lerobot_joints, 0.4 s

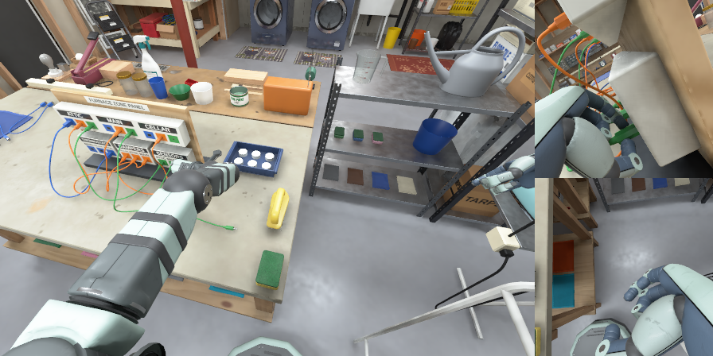R joints 161 23 -28 91 -35 -60 52, 466 -333 348, -20 79 -58, 59 -38 -72, 20, tips 14 17 90, 14 62 91, 5 37 63, -8 34 55. L joints 87 0 5 42 64 -2 66, 641 420 69, 40 41 -82, 6 -90 -42, 5, tips 11 -27 89, 15 -51 92, 6 -38 53, -8 -36 47. Torso joints 827. Base. Head 10 49. Camera 132 12 678, 65 11 -75, 17 -99 0
{"right_j1.pos": 160.6, "right_j2.pos": 23.4, "right_j3.pos": -28.5, "right_j4.pos": 91.2, "right_j5.pos": -34.8, "right_j6.pos": -59.8, "right_j7.pos": 51.5, "right_grip.pos": 25, "right_thumb_x.pos": 13.6, "right_thumb_y.pos": 17.0, "right_thumb_z.pos": 90.3, "right_index_x.pos": 13.9, "right_index_y.pos": 62.1, "right_index_z.pos": 91.3, "right_middle_x.pos": 5.3, "right_middle_y.pos": 36.9, "right_middle_z.pos": 62.5, "right_ring_x.pos": -8.2, "right_ring_y.pos": 34.1, "right_ring_z.pos": 55.2, "left_j1.pos": 86.5, "left_j2.pos": -0.1, "left_j3.pos": 4.9, "left_j4.pos": 41.5, "left_j5.pos": 64.3, "left_j6.pos": -1.6, "left_j7.pos": 65.9, "left_grip.pos": 6, "left_thumb_x.pos": 11.0, "left_thumb_y.pos": -27.0, "left_thumb_z.pos": 89.4, "left_index_x.pos": 14.8, "left_index_y.pos": -51.2, "left_index_z.pos": 92.3, "left_middle_x.pos": 5.5, "left_middle_y.pos": -37.8, "left_middle_z.pos": 52.6, "left_ring_x.pos": -8.2, "left_ring_y.pos": -35.7, "left_ring_z.pos": 47.1, "t1.pos": 827.3, "forward.pos": 0.0, "left.pos": 0.0, "turn_left.pos": 0.0, "pan.pos": 9.6, "tilt.pos": 48.8}

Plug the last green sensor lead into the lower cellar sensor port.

{"right_j1.pos": 160.6, "right_j2.pos": 23.3, "right_j3.pos": -28.5, "right_j4.pos": 91.2, "right_j5.pos": -34.8, "right_j6.pos": -59.8, "right_j7.pos": 51.5, "right_grip.pos": 25, "right_thumb_x.pos": 13.7, "right_thumb_y.pos": 16.8, "right_thumb_z.pos": 90.3, "right_index_x.pos": 14.0, "right_index_y.pos": 62.2, "right_index_z.pos": 91.3, "right_middle_x.pos": 5.3, "right_middle_y.pos": 36.9, "right_middle_z.pos": 62.7, "right_ring_x.pos": -8.2, "right_ring_y.pos": 34.1, "right_ring_z.pos": 55.3, "left_j1.pos": 86.5, "left_j2.pos": -0.2, "left_j3.pos": 4.9, "left_j4.pos": 41.5, "left_j5.pos": 64.3, "left_j6.pos": -1.6, "left_j7.pos": 65.9, "left_grip.pos": 16, "left_thumb_x.pos": 13.9, "left_thumb_y.pos": -22.6, "left_thumb_z.pos": 90.1, "left_index_x.pos": 13.8, "left_index_y.pos": -58.2, "left_index_z.pos": 91.3, "left_middle_x.pos": 5.5, "left_middle_y.pos": -37.1, "left_middle_z.pos": 60.3, "left_ring_x.pos": -8.1, "left_ring_y.pos": -33.8, "left_ring_z.pos": 54.0, "t1.pos": 827.3, "forward.pos": -0.2, "left.pos": 0.1, "turn_left.pos": 0.0, "pan.pos": 9.6, "tilt.pos": 48.8}
